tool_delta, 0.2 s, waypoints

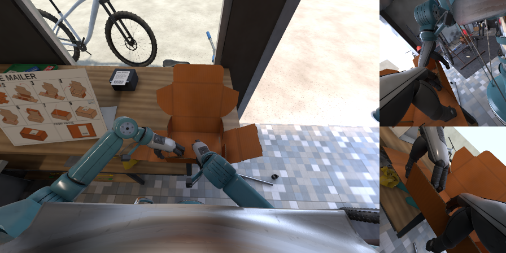R 37 578 212, -1 100 5, -25 -5 97, 78, tips 15 0 124, 22 94 126, 4 93 125. L -78 564 214, 13 99 -9, -99 13 -1, 56, tips 15 -11 124, 20 -81 125, 4 -83 126. Base. Head 1 57. Camera 593, 0 84 54, 100 0 0

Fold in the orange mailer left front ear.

R501495511507501498499t500500501i499499500m502500502 L480510497500499501501t500500500i501497500m500500500 B500500500
